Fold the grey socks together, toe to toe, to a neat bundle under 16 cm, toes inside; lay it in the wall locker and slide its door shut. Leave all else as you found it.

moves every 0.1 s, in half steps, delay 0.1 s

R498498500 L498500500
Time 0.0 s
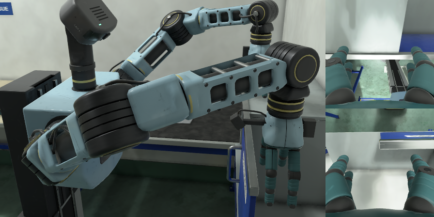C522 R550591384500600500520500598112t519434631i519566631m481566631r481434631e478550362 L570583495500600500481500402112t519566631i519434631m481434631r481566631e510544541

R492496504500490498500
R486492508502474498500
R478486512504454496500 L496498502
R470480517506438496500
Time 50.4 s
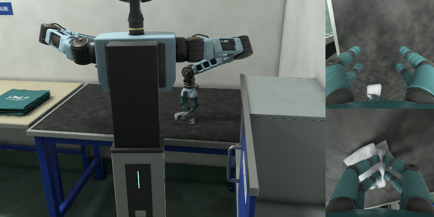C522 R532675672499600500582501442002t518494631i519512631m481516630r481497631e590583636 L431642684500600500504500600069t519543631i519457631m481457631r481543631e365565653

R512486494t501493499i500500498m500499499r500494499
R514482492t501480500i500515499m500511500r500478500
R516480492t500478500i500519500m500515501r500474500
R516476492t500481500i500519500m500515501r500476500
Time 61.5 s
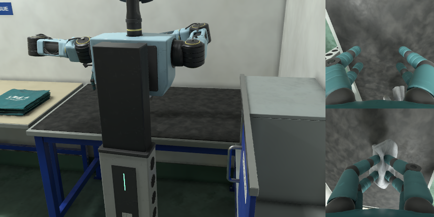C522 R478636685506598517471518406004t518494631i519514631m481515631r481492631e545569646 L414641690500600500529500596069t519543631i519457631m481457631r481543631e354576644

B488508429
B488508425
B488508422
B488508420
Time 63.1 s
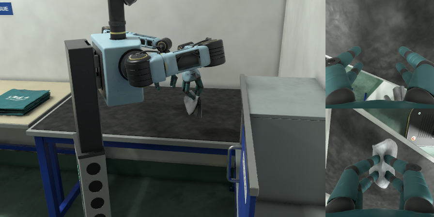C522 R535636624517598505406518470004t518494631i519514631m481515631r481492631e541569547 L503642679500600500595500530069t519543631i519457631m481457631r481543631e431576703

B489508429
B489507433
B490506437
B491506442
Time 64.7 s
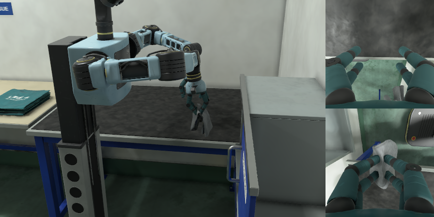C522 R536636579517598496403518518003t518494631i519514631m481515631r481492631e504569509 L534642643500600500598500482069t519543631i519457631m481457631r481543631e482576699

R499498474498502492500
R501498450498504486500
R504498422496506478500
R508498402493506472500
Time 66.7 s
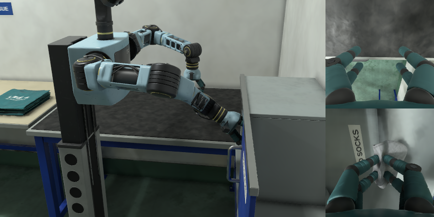C522 R586644525582551474451586515003t518494631i519513631m481515631r481492631e499577491 L534642643500600500598500482069t519543631i519457631m481457631r481543631e481577699

R596554482500498498500e519562566
R552580489502498502500e511568556
R500588500504500506500
R460584507504500506500
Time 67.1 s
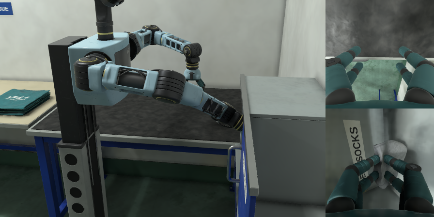C522 R600652523582551474452586514003t518494631i519513631m481515631r481491631e501584498 L534642644500600500598500482069t519543631i519457631m481457631r481543631e481576699

R438568511504500508500
R434556511504500508500
R442542509502500508500
R454532507502500508500
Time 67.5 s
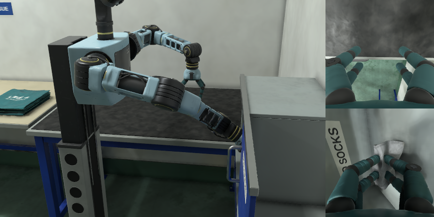C522 R592665524580555476448584516003t518494631i519513631m481515631r481492631e500590497 L533641644500600500598500482069t519543631i519457631m481457631r481543631e481576699

R470518505
hold
hold
hold
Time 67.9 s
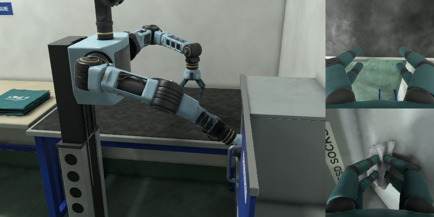C522 R588668525578557476445582517003t518494631i519513631m481515631r481492631e500590496 L534642644500600500598500482069t519543631i519457631m481457631r481543631e481576699

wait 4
R498498496
hold
hold
hold
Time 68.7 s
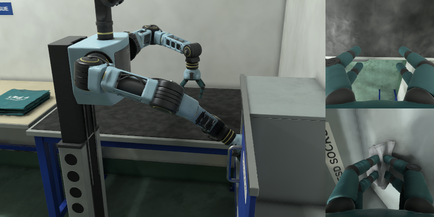C522 R588668525578557476445582517003t518494631i519513631m481515631r481492631e500590496 L534642644500600500598500482069t519543631i519457631m481457631r481543631e482576699

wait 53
R484500502
R472500505e498492492
R464498505e498490488
R464498505e496490486
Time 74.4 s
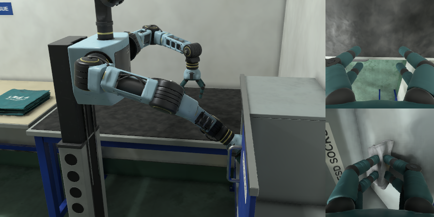C522 R585668526578557476445582517003t518494631i519513631m481515631r481492631e500590495 L534642644500600500598500482069t519543631i519457631m481457631r481543631e482576699

R474498503e498494492
hold
hold
hold
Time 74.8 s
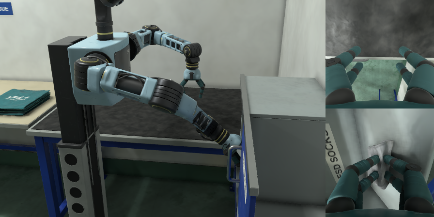C522 R582668526578557476445582517003t518494631i519513631m481515631r481492631e499589494 L534641644500600500598500482069t519543631i519457631m481457631r481543631e481576699

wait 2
Rt500507496i500487494m500488495r500512493
Rt500494499i500499498m500499498r500498498
Rt500480500i500513500m500512500r500483500
Rt500478500i500517500m500515500r500480500
Rt500480500i500517501m500516501r500479500
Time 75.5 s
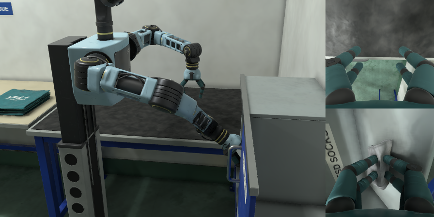C522 R582668526578557476445582517012t518487631i519515630m481517630r481487631e499589494 L534642644500600500598500482069t519543631i519457631m481457631r481543631e481576699

Rt500491500i500509501m500508501r500489500
Rt500498500i500504500r500496500
Ri500501500
Rm500499500
hold
R490496500
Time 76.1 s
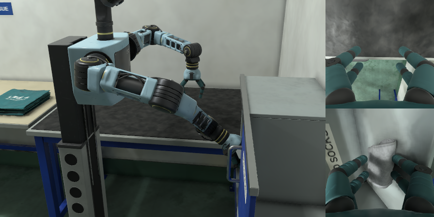C522 R582668526578557476445582517044t518470631i519530631m481531631r481469631e499589494 L534642644500600500598500482069t519543631i519457631m481457631r481543631e481576699

R482490502
R468484505
R454476509502500502500
R440468511502500506500
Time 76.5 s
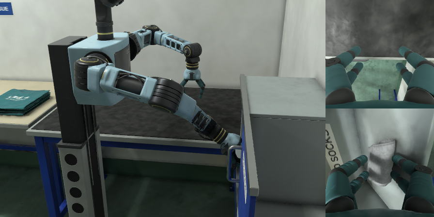C522 R579666527578557476445582517044t518470631i519530631m481530631r481469631e499587492 L534642644500600500598500482069t519543631i519457631m481457631r481543631e481576699

R424462514502500510500
R410454510498496512500e487456464
R398446502494490516500e481442454
R396442484480480518500e475430453
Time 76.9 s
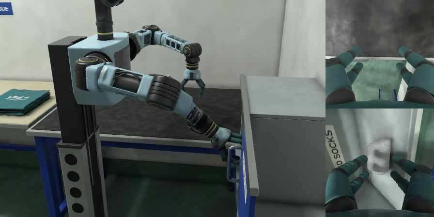C522 R569662529576561477442580517044t518470631i519530631m481530631r481469631e497583487 L534642644500600500598500482069t519543631i519457631m481457631r481543631e481576699

R399442464464466521500
R407444446450456523500
R411446434442450523500e447426441
R420452426442446523500e424450420
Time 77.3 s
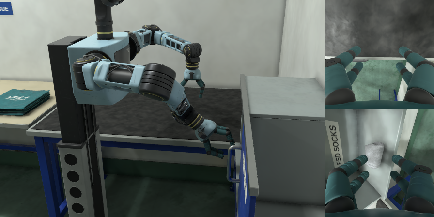C522 R553653525573565479433574496044t518470631i519530631m481530631r481469631e492571479 L534641644500600500598500482069t519543631i519457631m481457631r481543631e482576699

R432458419444442521500e402480406
R448464413446438519500e380502396
R460472407450434517500e360514399
R468476405452432515500e344530409
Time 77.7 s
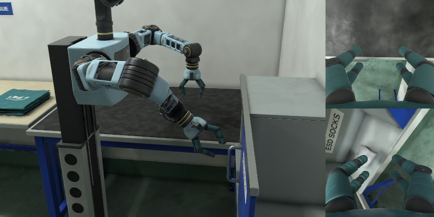C522 R542645512572567482435556449044t518470631i519530631m481530631r481469631e473566461 L534642644500600500598500482069t519543631i519457631m481457631r481543631e482576699

R472478405454430515500e334538423
R474476407454430513500e335548443
R476476408454432513500e347550461
R476478412456436511500e366548481
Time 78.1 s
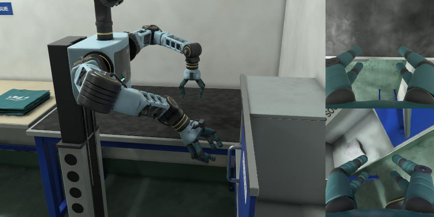C522 R538642499570570491453537420044t518470631i519530631m481530631r481469631e453571452 L534641643500600500598500482069t519543631i519457631m481457631r481543631e482576699

R478480418460440511500
R481482428464446511500
R485484438470454509500
R487486448474462507500
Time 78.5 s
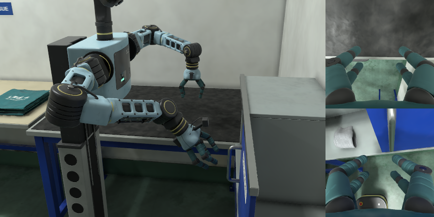C522 R534639486567574498481515403044t518470631i519530631m481530631r481469631e434577449 L533641643500600500598500482069t519543631i519457631m481457631r481543631e482576699

R489490456478468506500
R491492470484478504500
R494496482
R496496492496494502500
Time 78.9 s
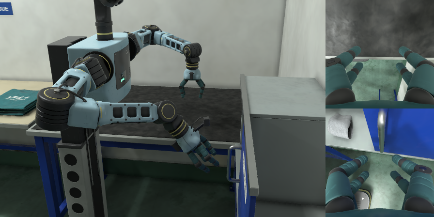C522 R533637478565576501500501400044t518470631i519530631m481530631r481469631e427580450 L533641643500600500598500482069t519543631i519457631m481457631r481543631e482576699

hold
R498498500
hold
hold
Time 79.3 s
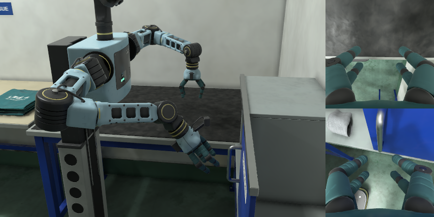C522 R533637477564577501502500400044t518470631i519530631m481530631r481469631e427580450 L534641643500600500598500482069t519543631i519457631m481457631r481543631e482576699

hold
hold
R498500502
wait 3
R514502502500500488500t500505500i500495500m500495500r500505500
R532506501500500476500
R548510503499500464500t500505500i500495500m500495500r500505500
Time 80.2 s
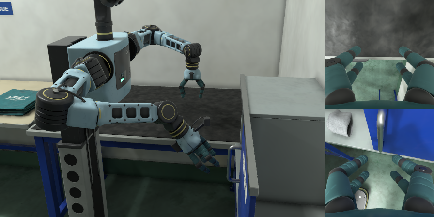C522 R533638478565576501502500400043t518471631i519530631m481529631r481470631e427580450 L533641643500600500598500482069t519543631i519457631m481457631r481543631e482576699

R552512505501498460500i500496499m500496499r500504499
R544510507501498464500t500507498i500488497m500488497r500512497
R534508509501498472500t500503499i500495499m500495499r500504499e526504499 Le502498500
R524506508502498478500t500500501i500501501m500501501r500500501e520508500
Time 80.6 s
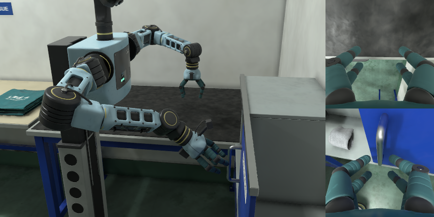C522 R542639478579561501502500400026t518478630i519521630m481520630r481479630e433579449 L534641643500600500598500482069t519543631i519457631m481457631r481543631e482576699

R516504504t500497501m500505501e514508502
Ri500504501m500504501e508506502
R504500500500500496500
R500500500r500499500
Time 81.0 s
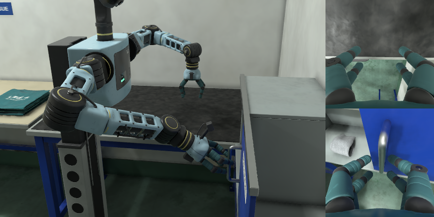C522 R545640478583555502502500400031t518476631i519523631m481523631r481477631e434580449 L534641643500600500598500482069t519543631i519457631m481457631r481543631e482576699

hold
hold
R482498506500500508500t500498500i500502500m500503500r500497500
R466500513500500516500t500495500i500505500m500506500r500494500
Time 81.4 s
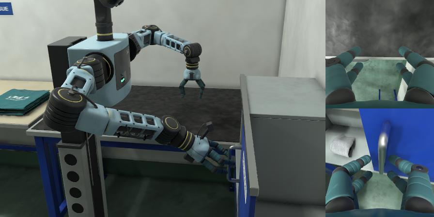C522 R545640478584554502502500400032t518476631i519524631m481523631r481477631e434580449 L534641643500600500598500482069t519543631i519457631m481457631r481543631e482576699

R451500525498500524500m500505500r500495500
R445504543499500530500
R466506575501502526500
R494508604500504520500
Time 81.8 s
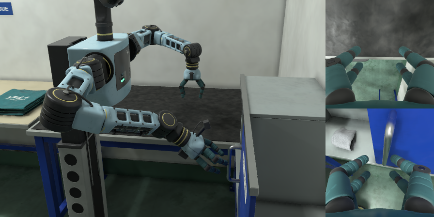C522 R539640481578563501502500400040t518472631i519528631m481528631r481472631e431580450 L533641643500600500598500482069t519543631i519457631m481457631r481543631e482576699

R523510624500506514500
R541510631500508510500e658486521
R553510633500508506500e673488540
R563510629500508504500
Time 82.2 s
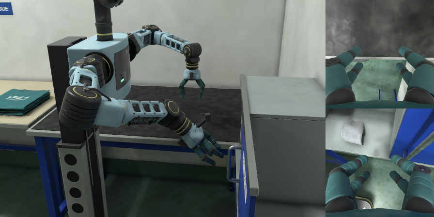C522 R541642498571570499499500400041t518471631i519529631m481529631r481471631e448578450 L534641643500600500598500482069t519543631i519457631m481457631r481543631e482576699

R574514616500512502500
R586518604500516498500
R592520584500520496500
R591520568500518494500
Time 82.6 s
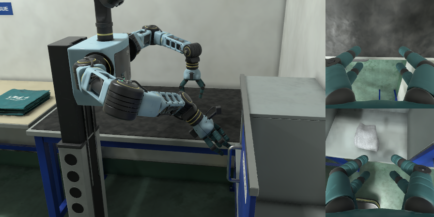C522 R552645517569572494493500400041t518471631i519529631m481529631r481471631e474578460 L534641643500600500598500482069t519543631i519457631m481457631r481543631e482577699

R577516550500516494500
R561514535500512496500
R538508521502508496500
hold
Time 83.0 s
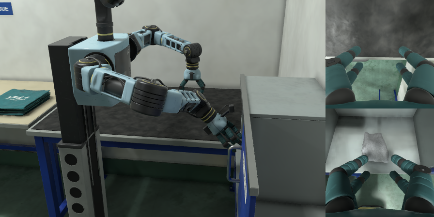C522 R566648526570570488483499401041t518471631i519529631m481529631r481471631e488582473 L534642644500600500598500482069t519543631i519457631m481457631r481543631e482577699

hold
hold
hold
hold
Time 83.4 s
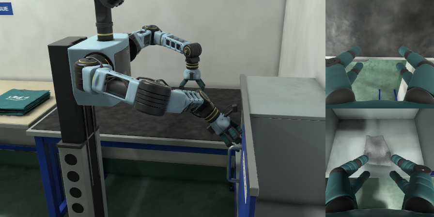C522 R568648528571569487481500402041t518471631i519529631m481529631r481471631e490583475 L534641643500600500598500482069t519543631i519457631m481457631r481543631e481577699

hold
R498498496
R498498494
hold
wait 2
